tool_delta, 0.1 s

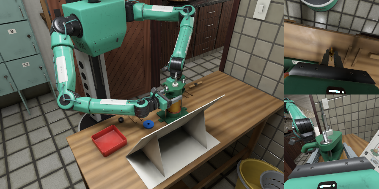R 151 616 850, 83 0 55, 55 1 -83, 76. L 181 739 1018, 0 100 0, 83 0 56, 17. Base. Camera 768, -2 59 81, 100 3 0

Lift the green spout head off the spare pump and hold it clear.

R500500501500500500484 L500500514500500501492 B500500500
